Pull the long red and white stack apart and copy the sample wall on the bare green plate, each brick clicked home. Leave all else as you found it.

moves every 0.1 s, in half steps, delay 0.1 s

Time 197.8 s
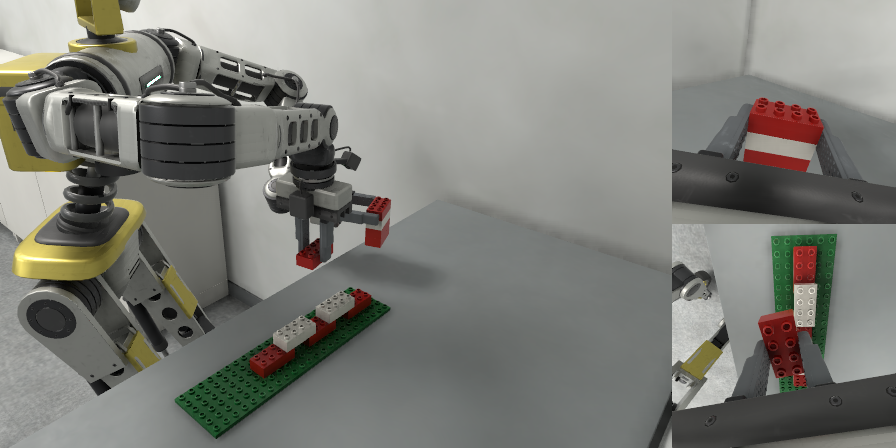C527 R491611434501600500586500449031e465539370 L524611480594500466466500406063e470573560

R445536411500512500500
R443536412498512501500
R443536412498510501500
R445538414498510501500
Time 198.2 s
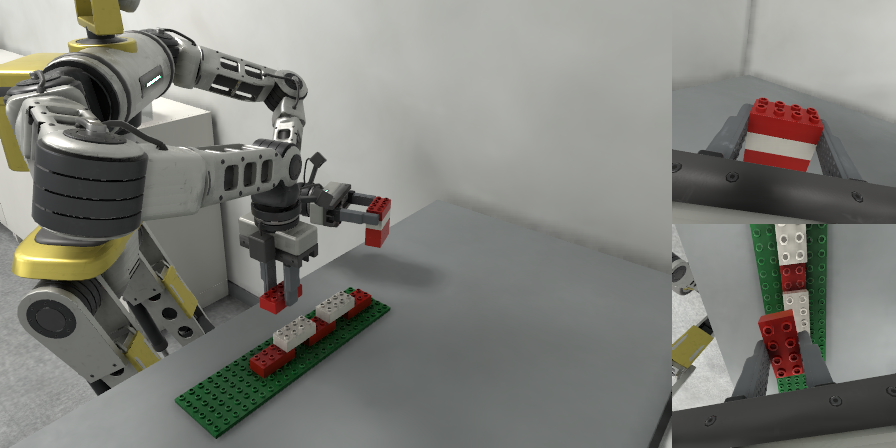C527 R478619415500600500582500442031e448544355 L524611480594500466466500406063e470573560

R445542414500510500500
R446544416500512500500
R448546419500512500500
R459548433
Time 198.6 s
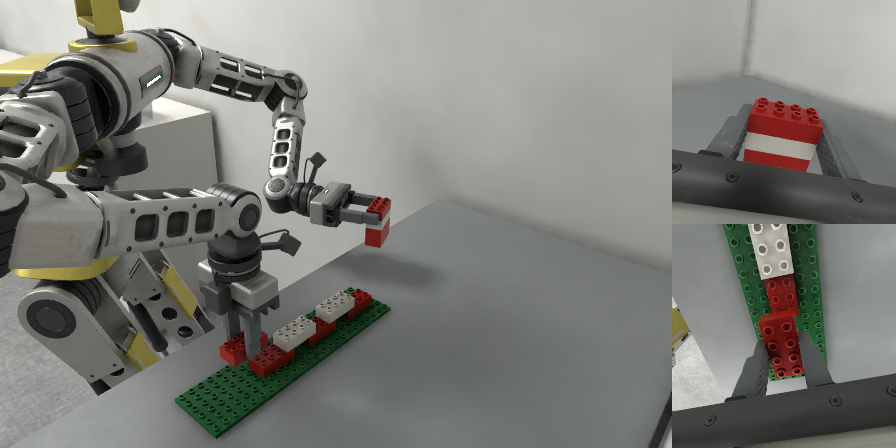C527 R467628396500600500577500436031e425549345 L524611480594500466466500406063e470573560

R471544452498504501500
R483526475
hold
R500500500
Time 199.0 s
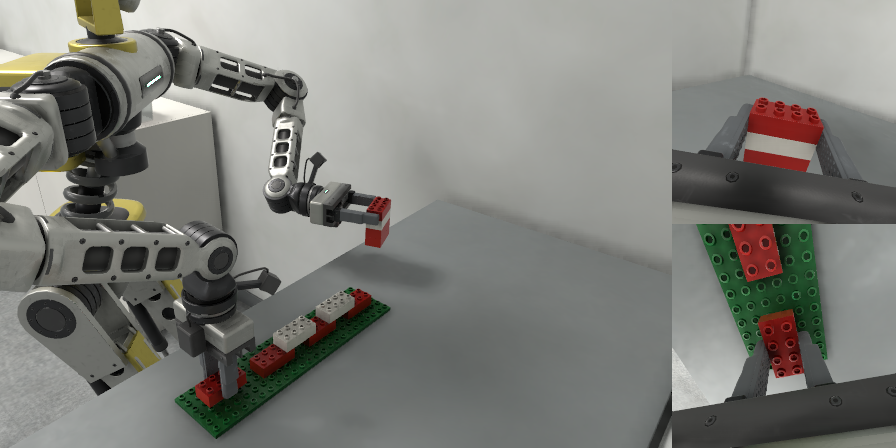C527 R461635388500600500575500434031e413550343 L524611480594500466466500406063e470573560

hold
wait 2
R500510500
R500518503
R498518501
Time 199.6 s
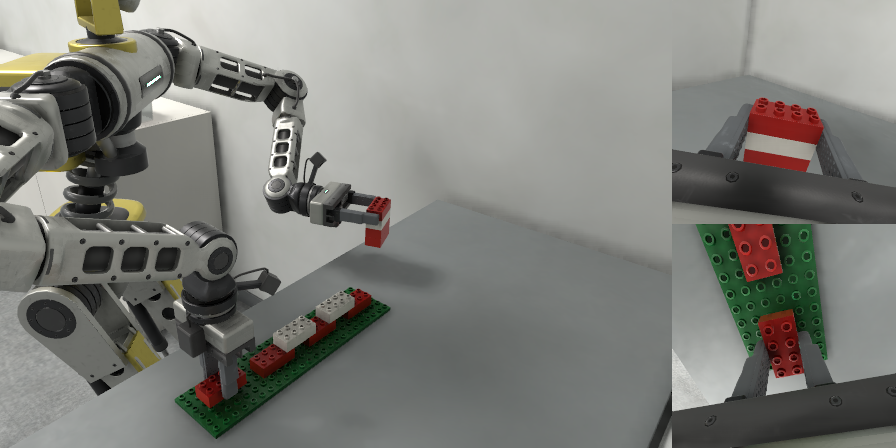C527 R461636388500600500575500434031e413550343 L524611480594500466466500406063e470573560

R498516501
R497518500
R496524498
R495530496
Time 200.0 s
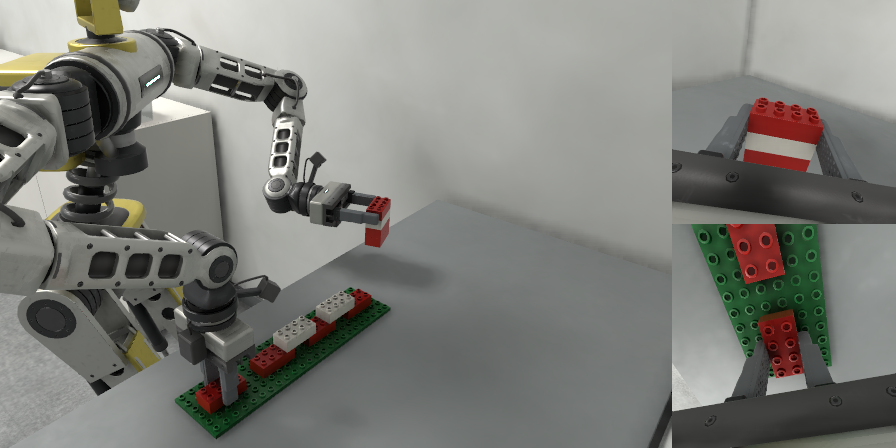C527 R461638388501600500575499434031e415551344 L524610480594500466466500406063e470573560

R495530496
hold
hold
R496516498
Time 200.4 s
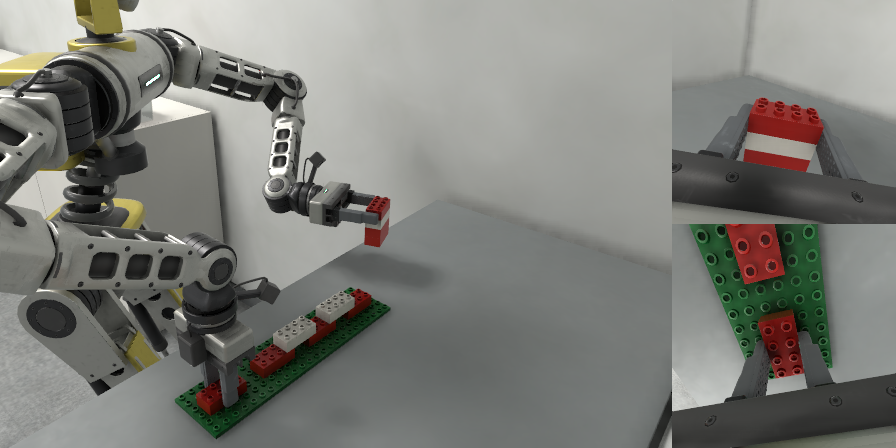C527 R461639388501600500575499434031e415551344 L524610480594500466466500406063e470573560

R499504498
R500502500
R500502500500500500520
hold
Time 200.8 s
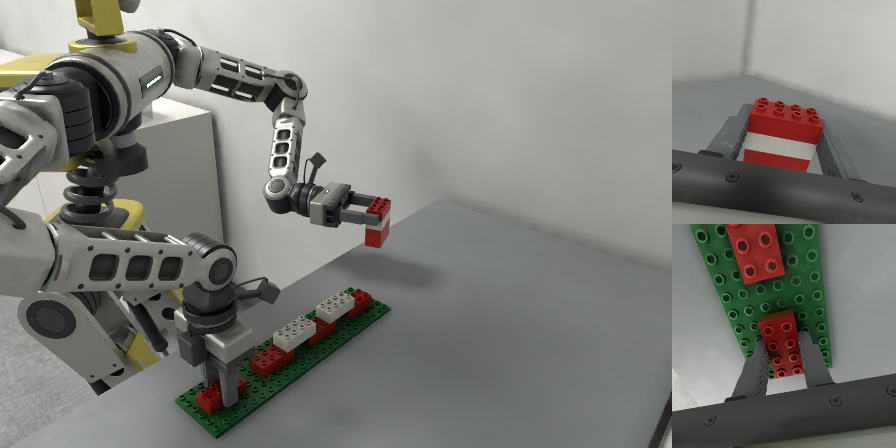C527 R461639388501600500575499434031e415551344 L524611480594500466466500406063e470573560

hold
hold
R500498500
R505480506
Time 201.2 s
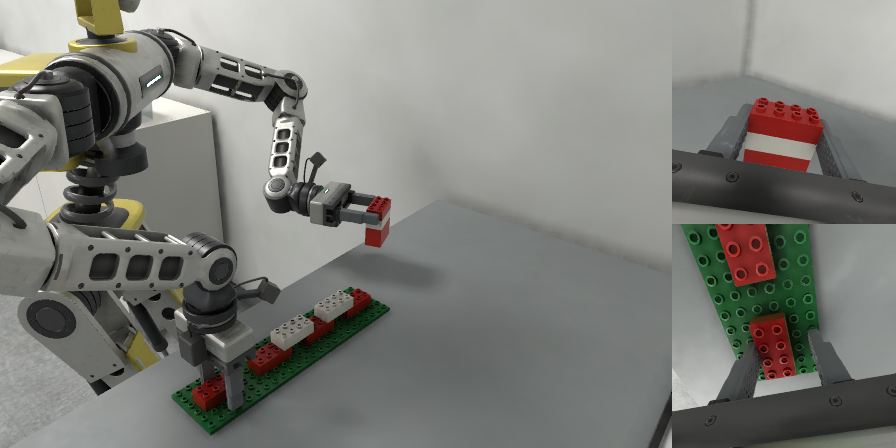C527 R461639388501600500575499434050e415551344 L524610480594500466466500406063e470573560

R513458520
R531448547500496500500
R547452572501492502500
R555458586501490502500
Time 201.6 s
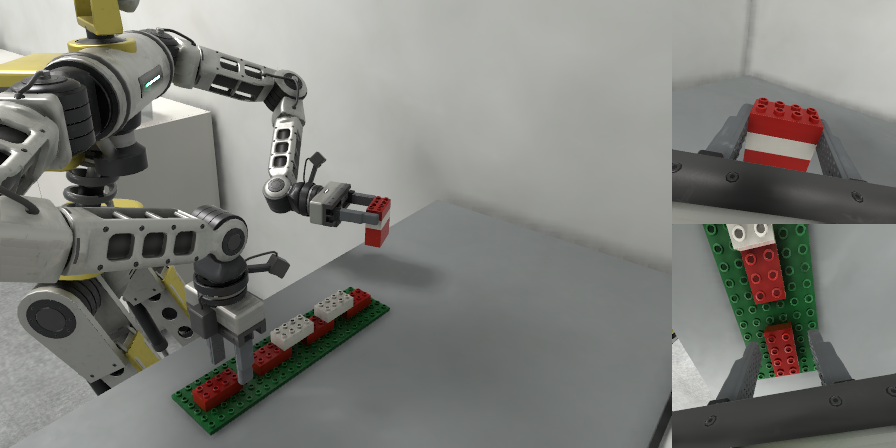C527 R466630395501600500576500435051e418550344 L524610480594500466466500406063e470573560

R557462588500490500500e615484536
R555462586500488500500e612480545
R557464588500488500500e604476554
R555466589500490500500
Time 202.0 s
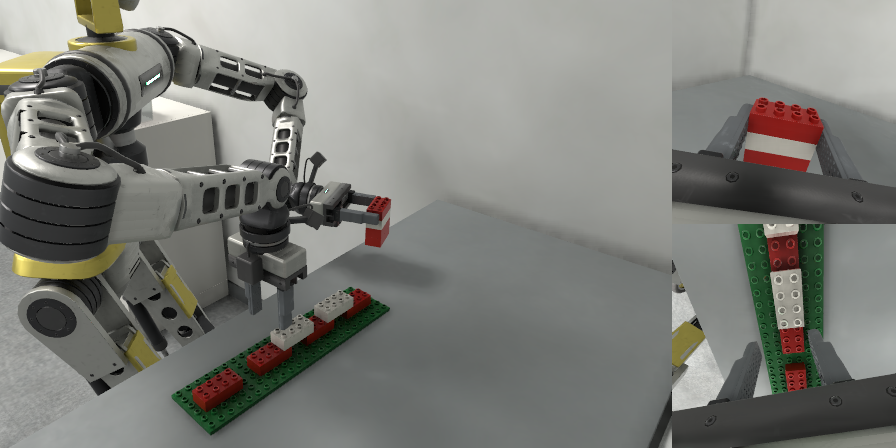C527 R478622414500600500581500442051e442547351 L524610480594500466466500406063e470573560

R557466588500490500500
R557466588502488499500
R558466589502488499500
R557468588500488500500
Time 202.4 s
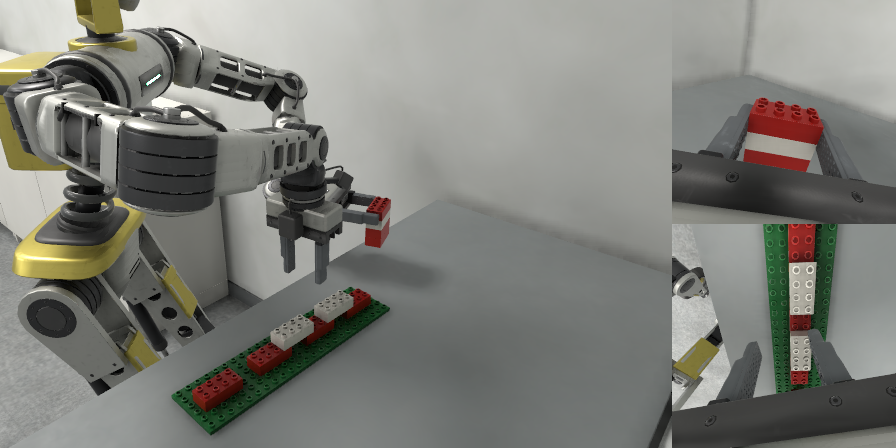C527 R490615433500600500586500449051e462544365 L524611480594500466466500406063e470573560

R557470588500488500500
R558472589502490499500
R558472589500490497500
R558474589499488498500e538486597
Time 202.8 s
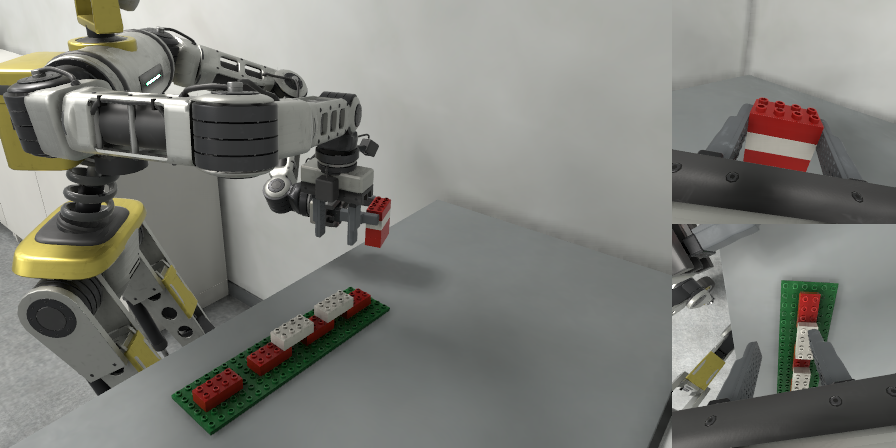C527 R502608452500600500590500456051e474542383 L524611480594500466466500406063e470573560

R558474589500488500500
R558478589502488499500
R557484588502490499500
R548496574
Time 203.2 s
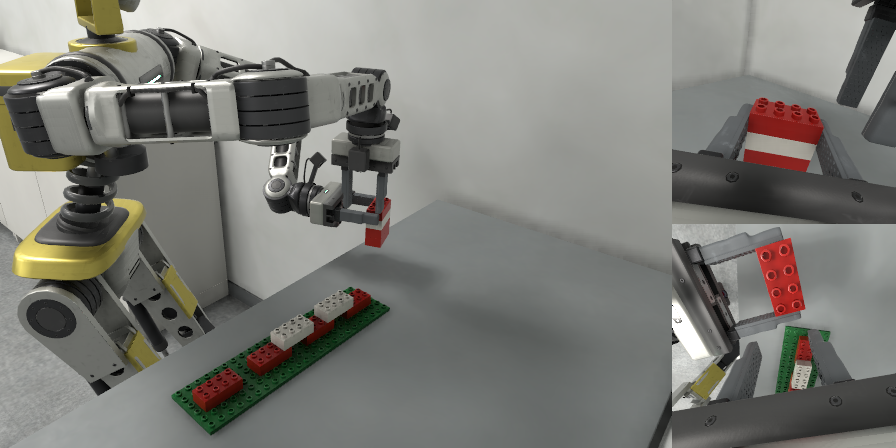C527 R515603471500600500593500464051e482540404 L524611480594500466466500406063e470573560

R538508557499496498500
R522510529
hold
hold
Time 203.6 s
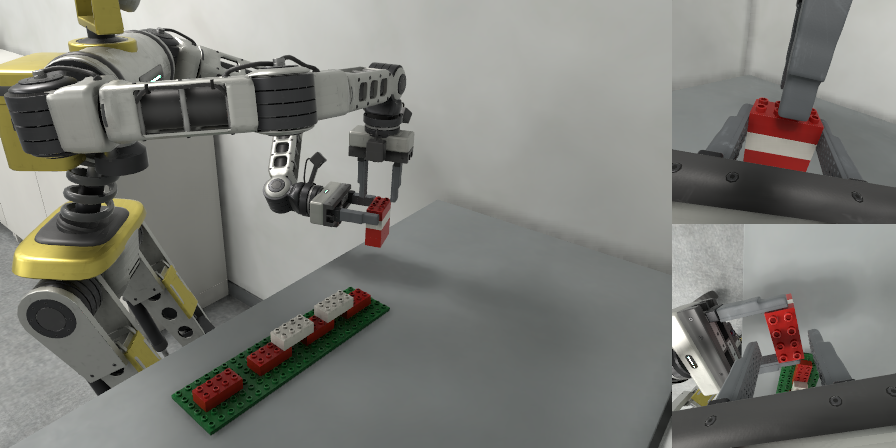C527 R521604481500600499594500466051e483542421 L524611480594500466466500406063e470573560

R502500499502500499500
hold
R500504500
R500516497
R500528497
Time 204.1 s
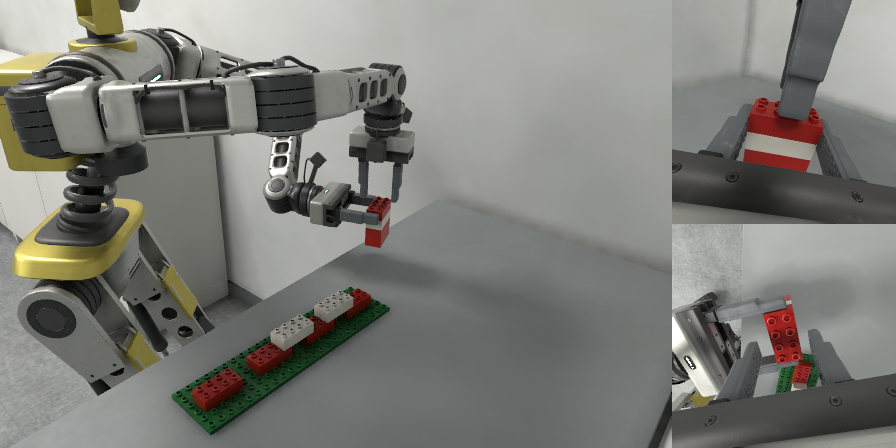C527 R521604481500600500594500466051e483542420 L524611480594500466466500406063e470573560

R500532497
R500528500
R500514500
R500504500500500500460
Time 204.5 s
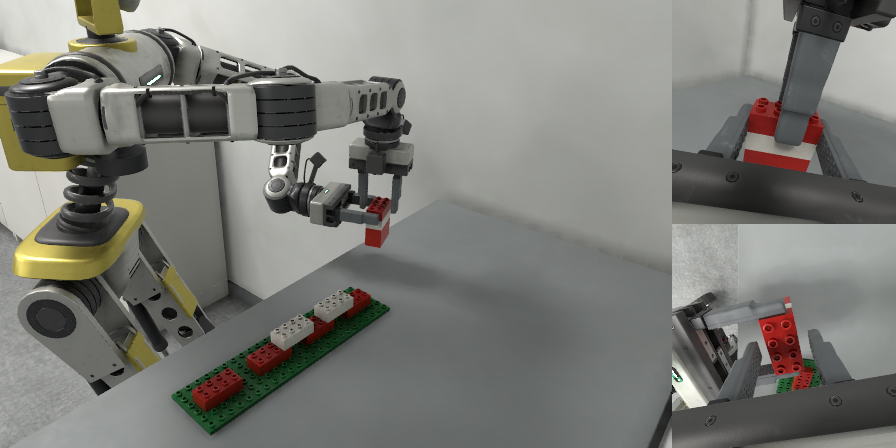C527 R521610480500600500594500466051e483545420 L524611480594500466466500406063e470573560

R500500500500500500460
R500500500500500500467
hold
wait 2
L498500501500500500510
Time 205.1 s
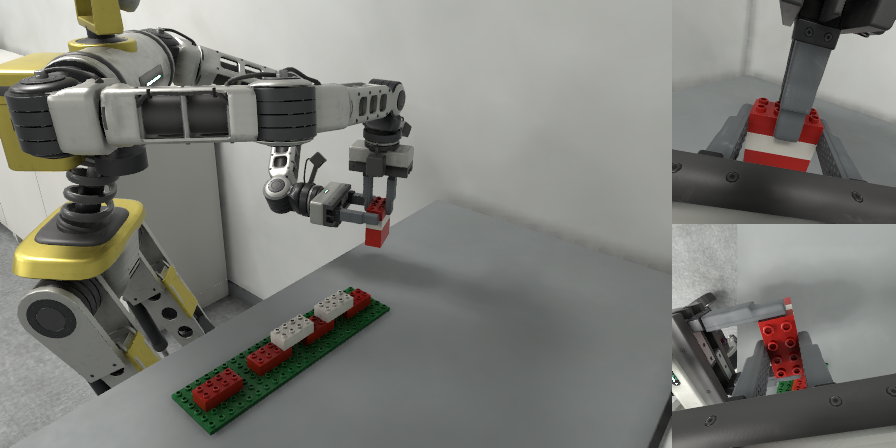C527 R521611481500600500594500466031e483546420 L524611480594500466466500406063e470573560

L498500501500500500508
hold
hold
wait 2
R500494500
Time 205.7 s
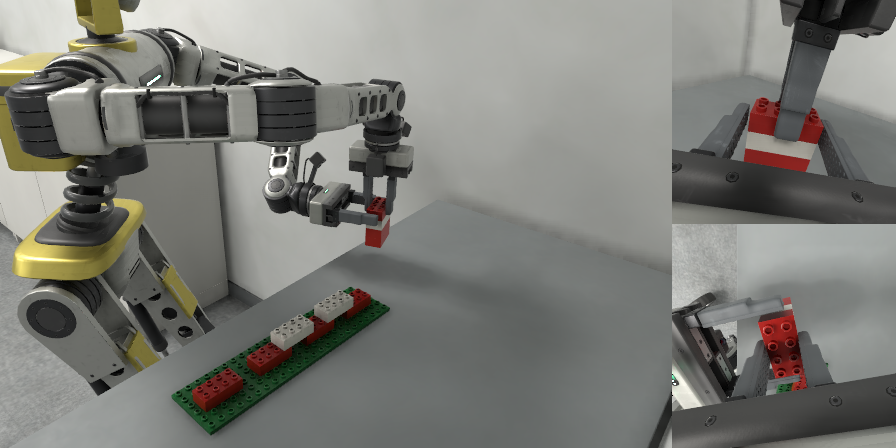C527 R521611481500600500594500466031e483546420 L524611480594500466466500406071e470573560

R500478503
R500468503
R498476501
L502500499500500500460
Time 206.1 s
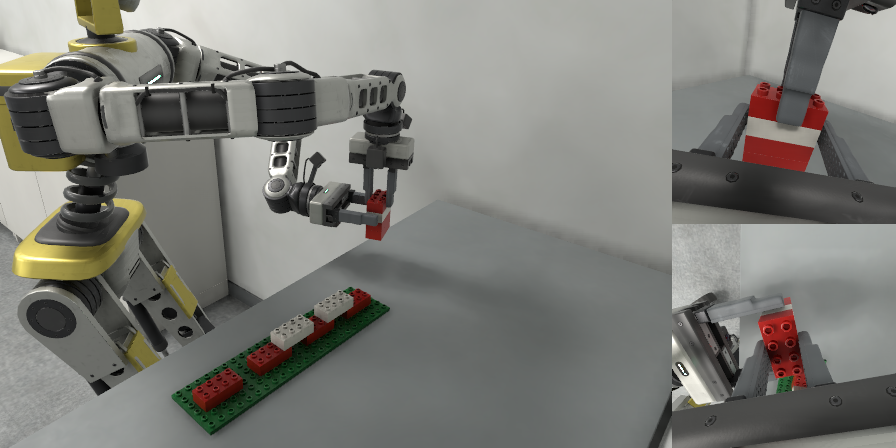C527 R521606481500600500594500466031e483544420 L524611480594500466466500406071e470573560

L502500499500500500460
L500500500500500500490
L500500500500500500490
R500494500 L500500500500500500490
R500476500
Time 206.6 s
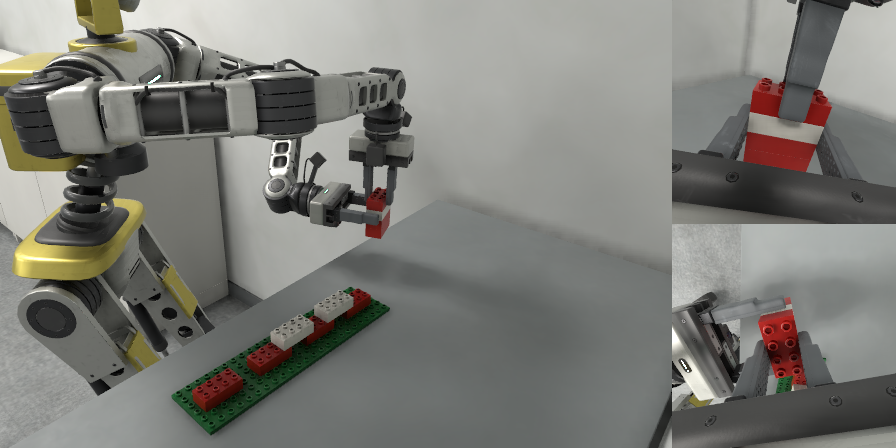C527 R521606481500600500594500466031e483543420 L524611480594500467467500406063e470573560

R498458497
R490450487501502502500
R480454467501504502500
R469492436500512500500
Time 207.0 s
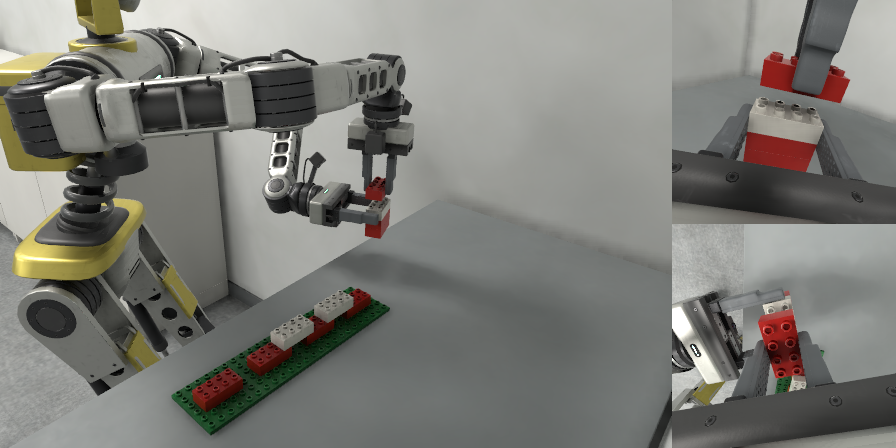C527 R520598479500600500594500465031e483540418 L524611480594500467467500406063e470573560

R457524414500518500500
R454538407500518500500
R454542409500518503500
R453546412500520503500
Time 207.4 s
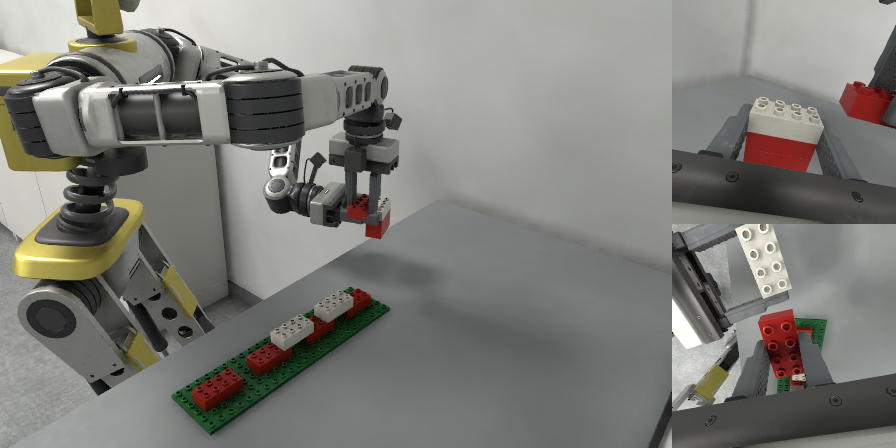C527 R511603461501600500589499455031e480539399 L524611480594500466466500406063e470573560

R455548411498520501500e465512414
R456550413500520500500e460514417
R456552415500518500500e455518421
R456554415500518500500e452520431
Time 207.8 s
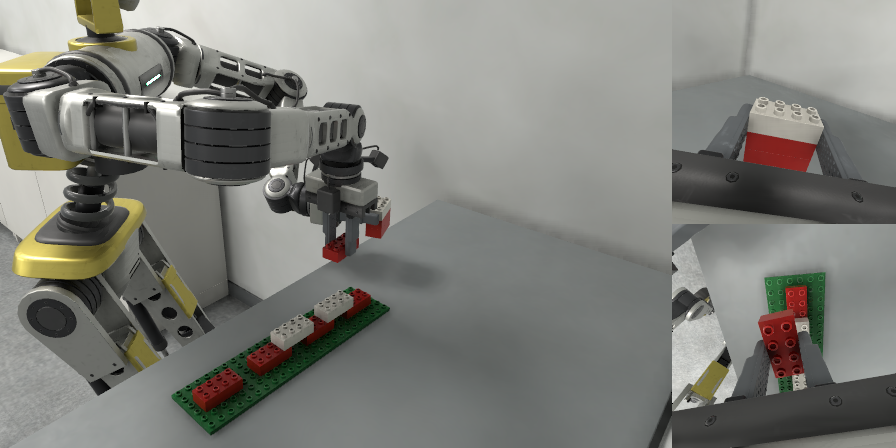C527 R501613442500600500581500442031e473543380 L524610480594500467467500406063e470573560

R458552419498518501500 Le503498500
R466544433498514501500
R475536451500508500500
R486522475
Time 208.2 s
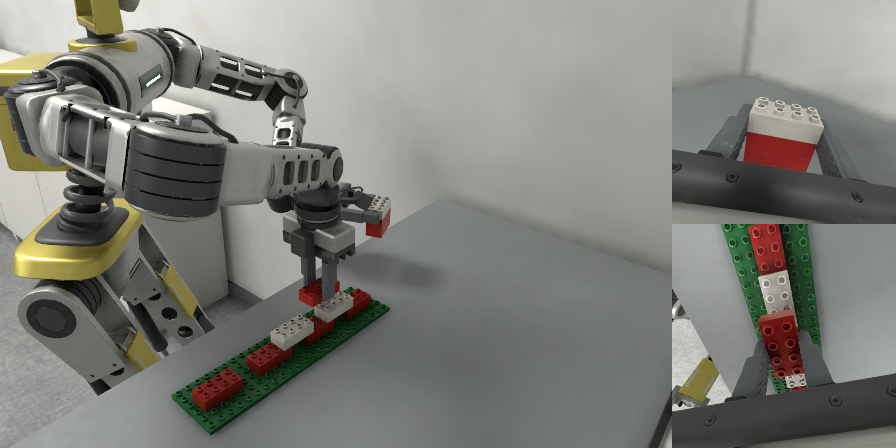C527 R493624427500600500574500433031e463546367 L524610480594500467467500406063e471572560

R497504492
hold
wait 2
R500510500
R498520501
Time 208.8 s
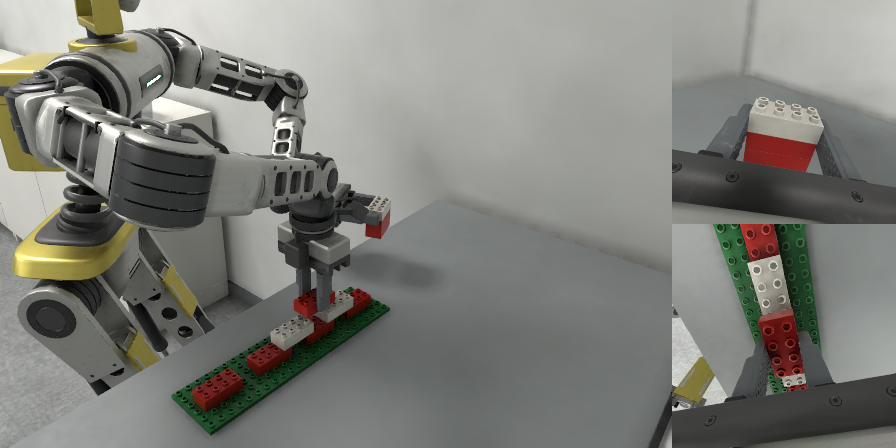C527 R492625425500600500574500432031e460547364 L524611480594500467467500406063e471572560

R497520500
R499516498
R499520498
R498526497
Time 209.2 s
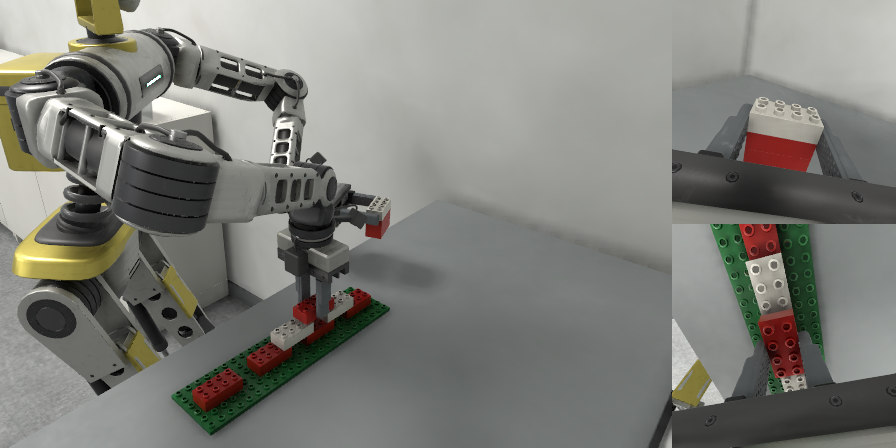C527 R492629425500600500574500432031e461549364 L524611480594500467467500406063e471572560

R498524497
hold
hold
R499512498
R499504498 L502500499
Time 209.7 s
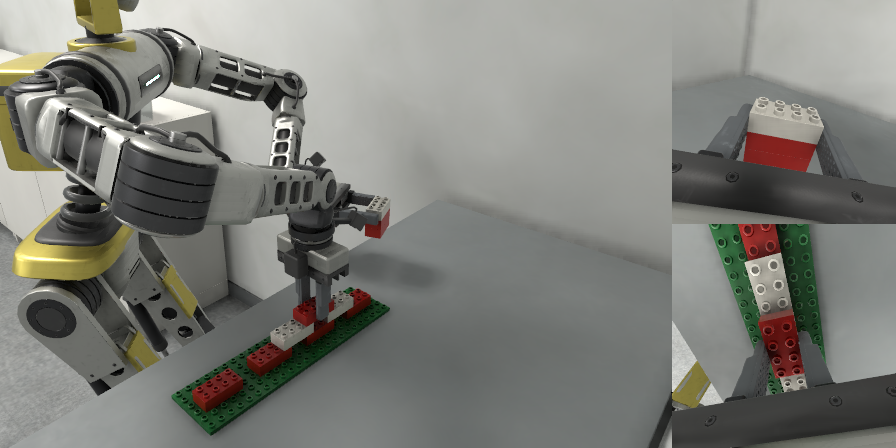C527 R492629425501600500574500432031e461549365 L524611480594500467467500406063e471572560

R500502500
R502502499498500501520
hold
hold
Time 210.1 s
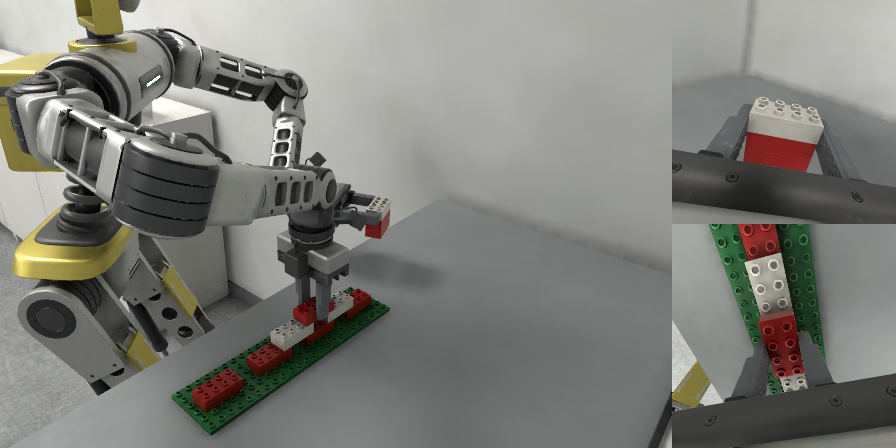C527 R492629425501600500574500432045e461549365 L524611480594500467467500406063e471572560

hold
R498496501
R503476508
R510452520500498500500
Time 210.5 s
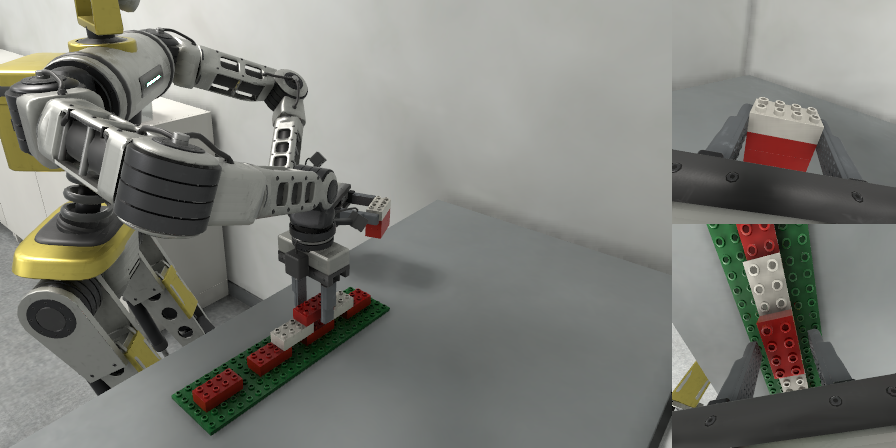C527 R492630425500600500574500432051e461549365 L524610480594500467467500406063e471572560

R525442546500492500500
R537444572500484500500
R544450587500480500500
R546454591500480500500
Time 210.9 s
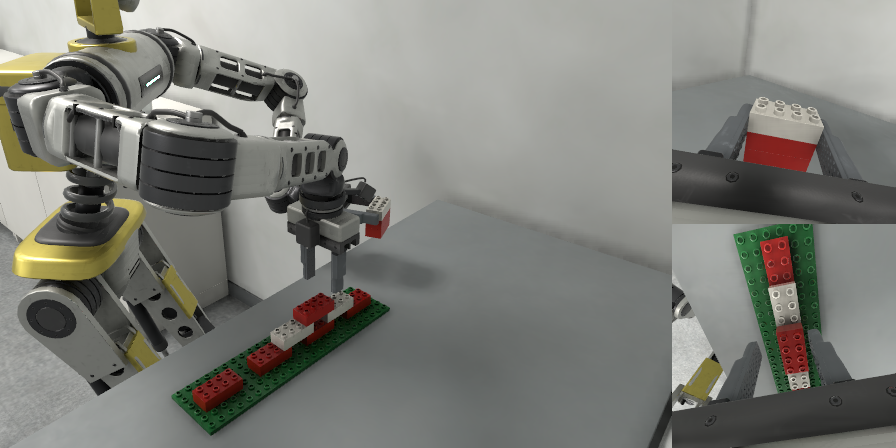C527 R497619434500600500578499437051e467545371 L524610480594500467467500406063e471572560

R546456591500480500500
R546458591502480499500
R547462592502480499500
R549466594500480500500
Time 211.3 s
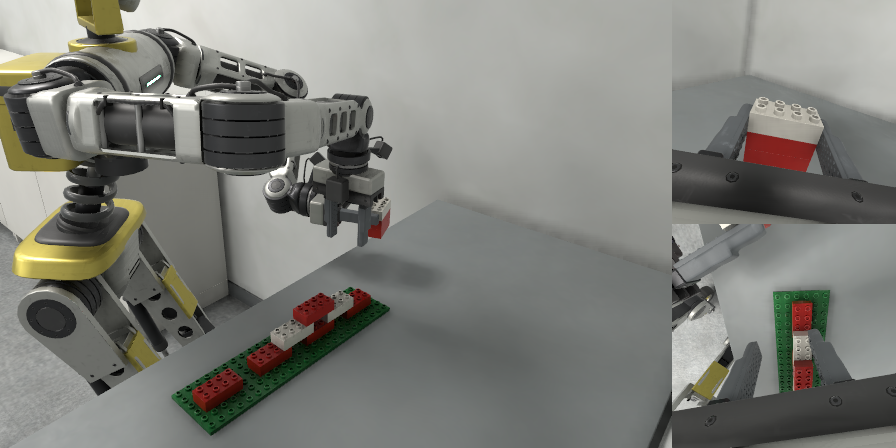C527 R507609453500600500586500449051e477542389 L524611480594500467467500406063e471572560

R549470594500480500500
R547476592500482500500
R540494575502486499500
R528510557502492499500
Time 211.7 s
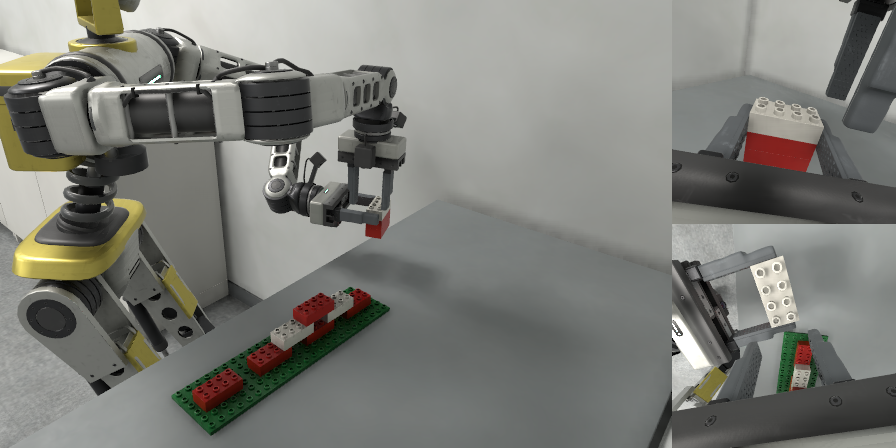C527 R517602473500600500593500462051e482541410 L524611480594500467467500406063e471572560

R517512529500496497500
hold
hold
hold
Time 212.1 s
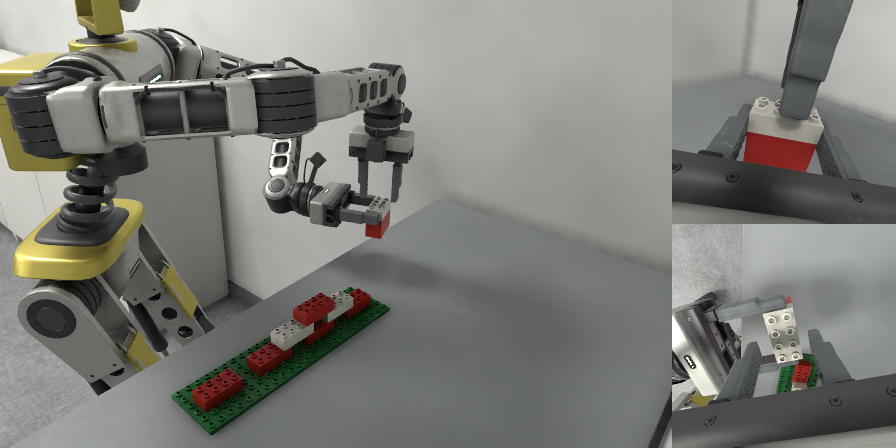C527 R521604481500600500594500466051e483543420 L524611480594500467467500406063e471572560

hold
R500514500
R500526500
R502532499
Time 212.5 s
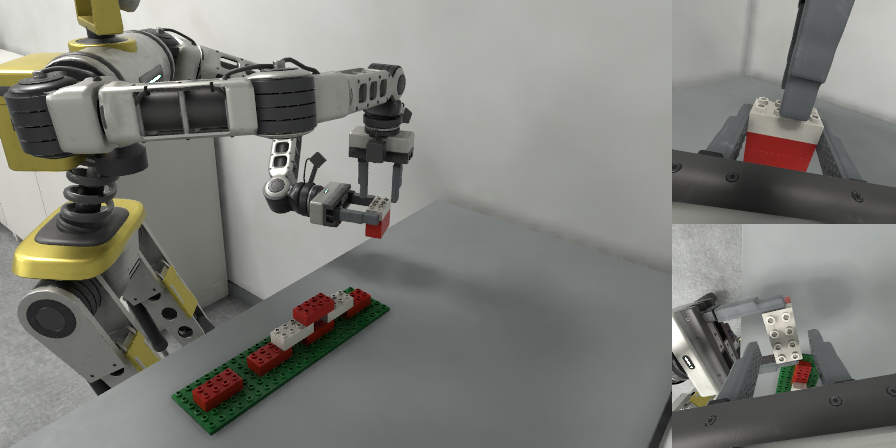C527 R521605481501600500594499466051e483543420 L524611480594500467467500406063e471572560

R502528499
R500518500
R498506501501500502460
R500500500501500502460
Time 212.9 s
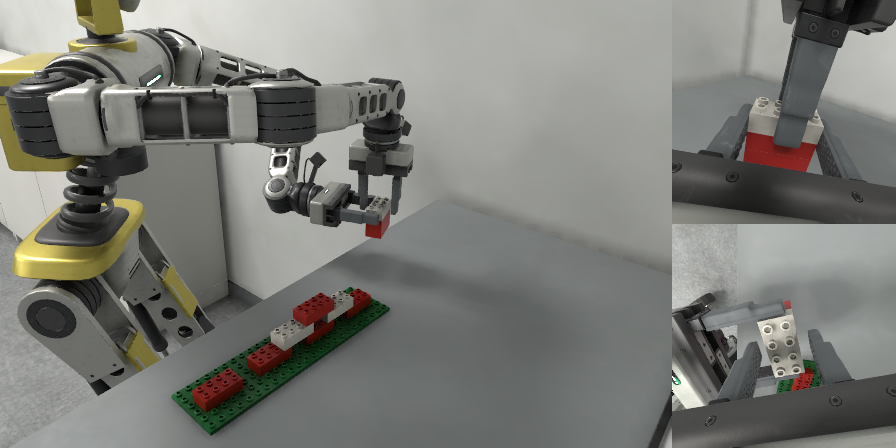C527 R521610481501600500594499466051e483546420 L524611480594500467467500406063e471572560

R502500499500500500460
R502500499500500500490
R500500500500500500490
R500500500500500500490
L500500500500500500510
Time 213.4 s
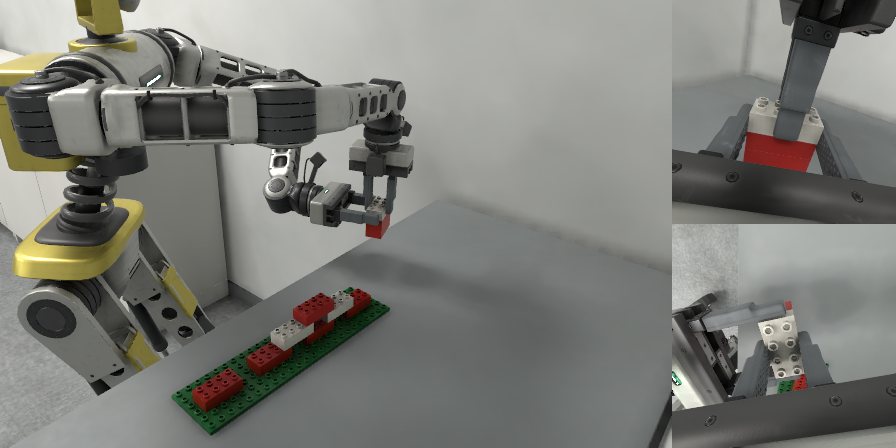C527 R521610481500600501594500466031e483546420 L524611480594500467467500406063e471572560

L500500500500500500508
hold
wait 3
R500496500
R500482500
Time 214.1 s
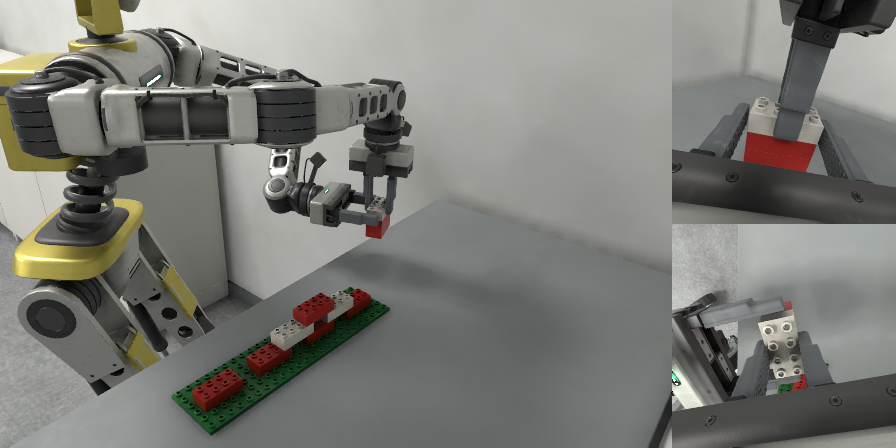C527 R521610481500600501594500466031e483546420 L524611480594500467467500406071e471572560

R498468501
R498476501
R500490500 L500500500500500500460
L500500500500500500460
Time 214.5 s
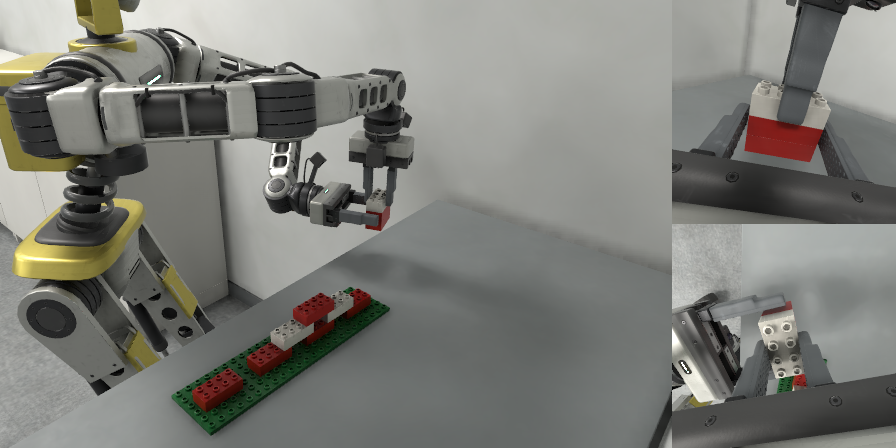C527 R521606481500600501594500466031e483544420 L524611480594500467467500406071e471572560

L500500500500500500460
L500500500500500500490
R500496500 L500500500500500500490
R500480500 L500500500500500500490
R499460498
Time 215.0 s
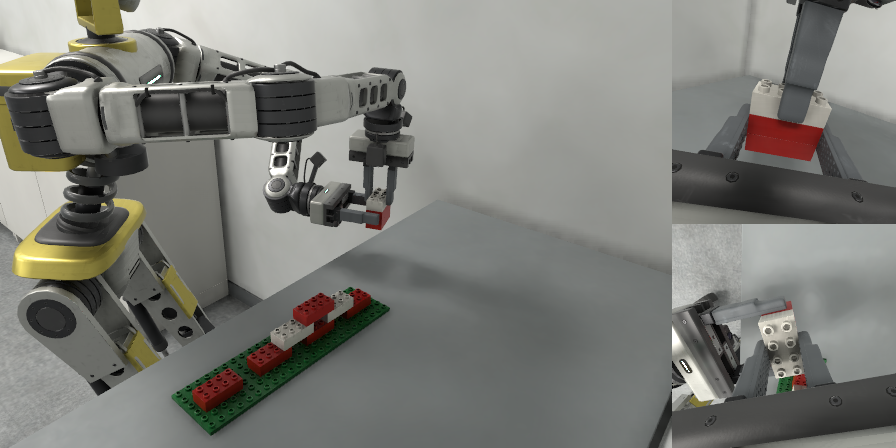C527 R521606481500600500594500466031e483544420 L524610480594500466466500406063e471572560

R490452487
R479452473e497464462
R464478442498506501500
R449510420498512501500
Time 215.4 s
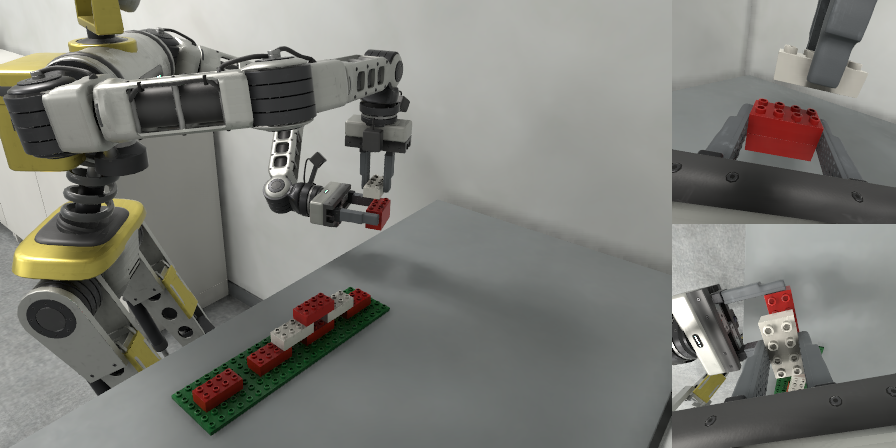C527 R518597477501600501594500466031e483539415 L524611480594500466466500406063e471572560

R444524410500514500500
R441526409501512502500
R441528409500512503500
R442530411498514501500
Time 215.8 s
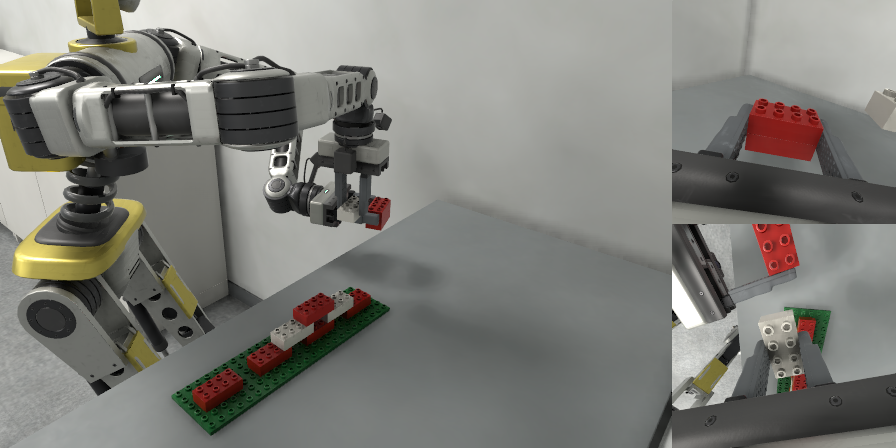C527 R506602458501600501590500457031e479538394 L524611480594500466466500406063e471572560

R443532412498514501500
R442532411500512503500
R442532411500512500500
R443534412500514500500
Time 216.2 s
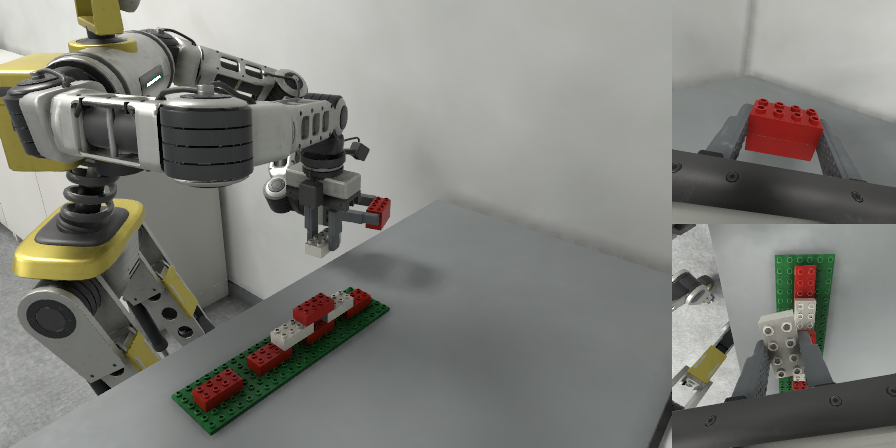C527 R494608439500600500586500449031e469541375 L524611480594500466466500406063e471572560

R445534414498514501500
R446536413498512501500e422514431
R445538414500512500500e413514435
R445540414500512500500e407520440
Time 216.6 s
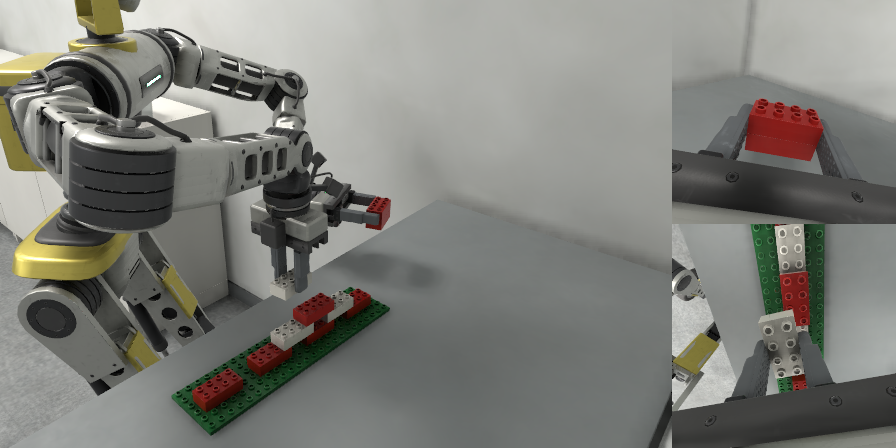C527 R482616420501600500580500440031e453544358 L524610480594500466466500406063e471572560

R446542416498512501500e402522447
R448546419498512501500e407516460
R458548434500510500500
R471542455500506500500
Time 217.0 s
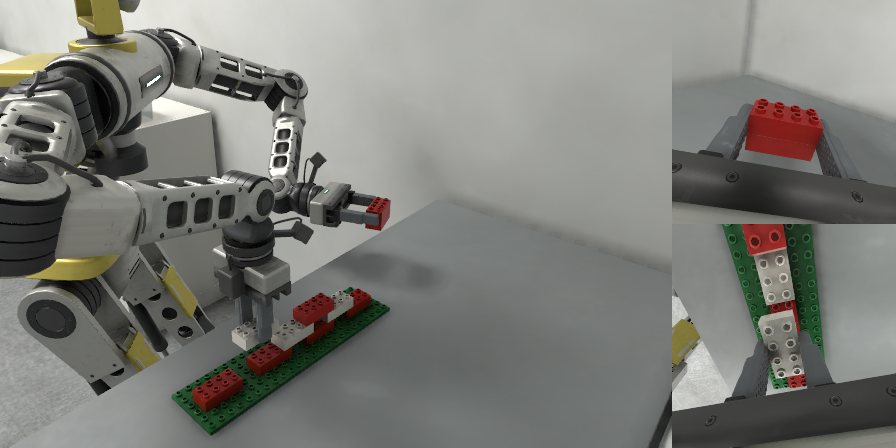C527 R471626403500600500575500433031e433548347 L524611480594500466466500406063e471572560

R485526476
R497510492
hold
hold
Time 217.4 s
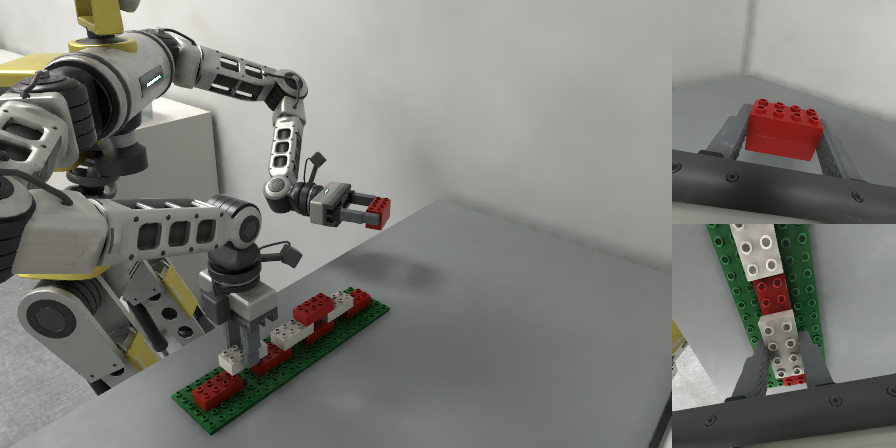C527 R468630398500600500574500432031e425550345 L524610480594500467467500406063e471572560

R500508500
R501518502
R498520501
R498516501
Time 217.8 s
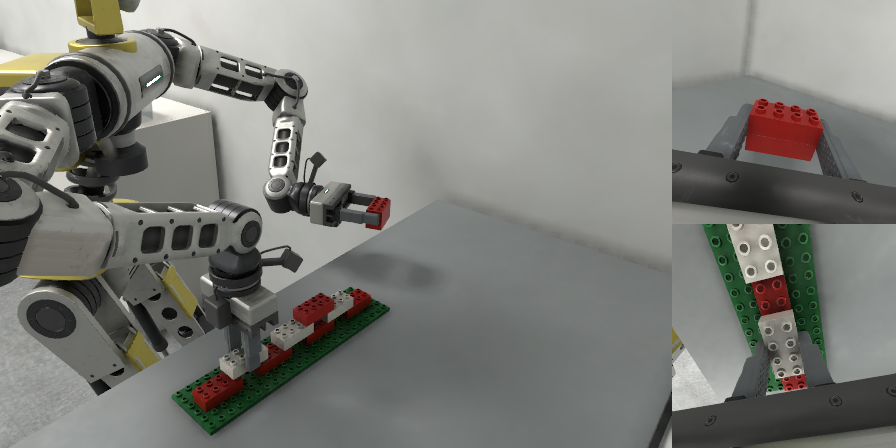C527 R468633398500600500573500432031e427550345 L524610480594500467467500406063e471572560

R497518500
R496526498
R496522498
R496522498
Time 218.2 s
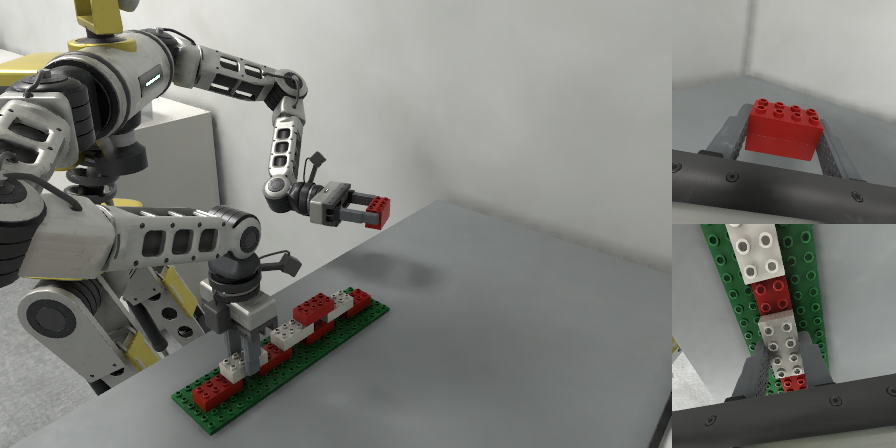C527 R468634398501600500574500432031e427551346 L524610480594500467467500406063e471572560

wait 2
R499512498
R500504500
R500502500
R500502500500500500520
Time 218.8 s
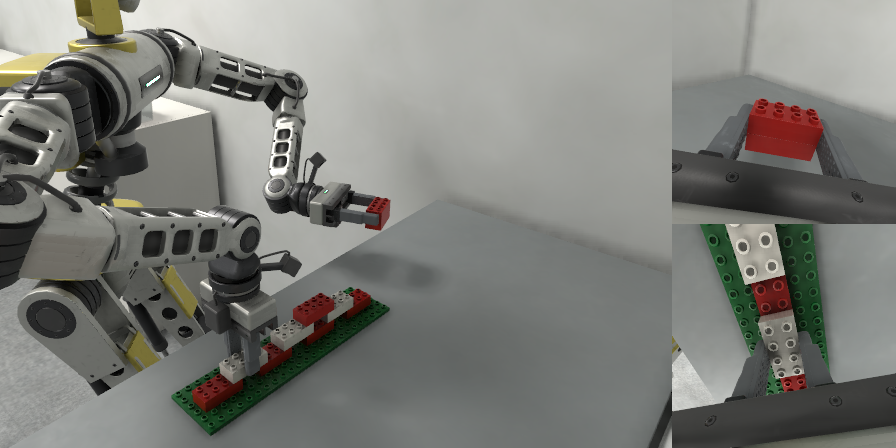C527 R468634398501600500574500432031e427551346 L524611480594500466466500406063e471573560

hold
L500500500
hold
R500498500
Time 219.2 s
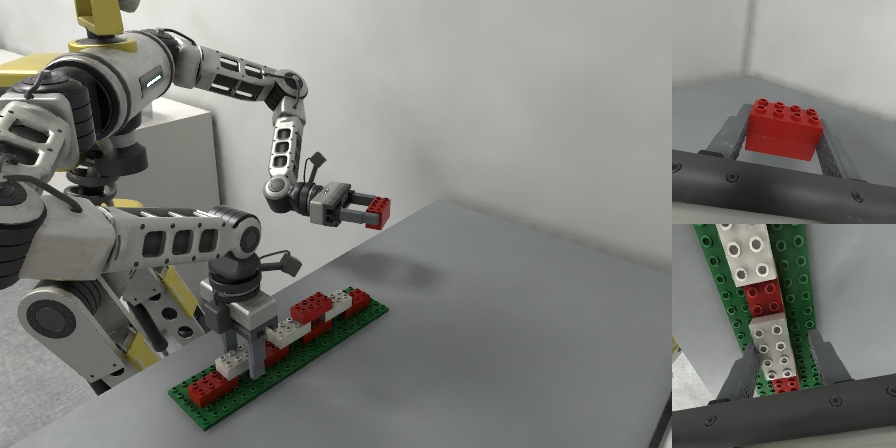C527 R468634398501600500574500432051e427551346 L524610480594500466466500406063e471572560

R505478506
R515456519
R531450547500494500500
R547454572500490500500
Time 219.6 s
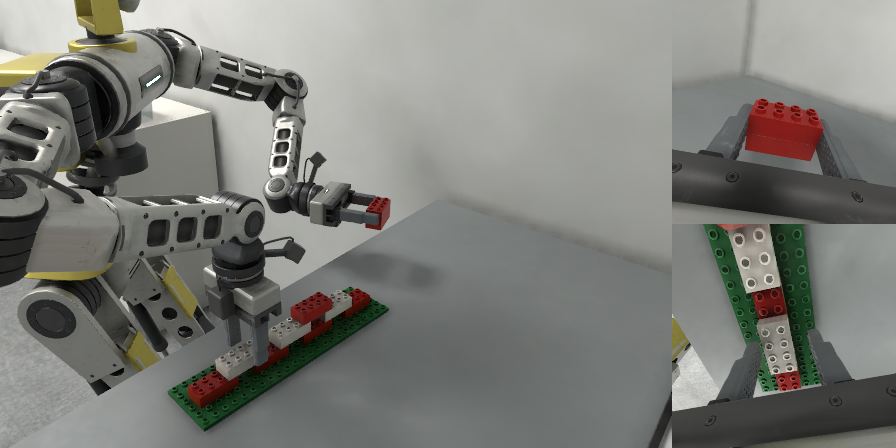C527 R470628401501600500574500433051e428550346 L524610480594500467467500406063e471572560

R554458584500488500500e605480546 Le500500500
R555460586500488500500e604476557
R555464586500486500500e596478563
R557466588500486500500
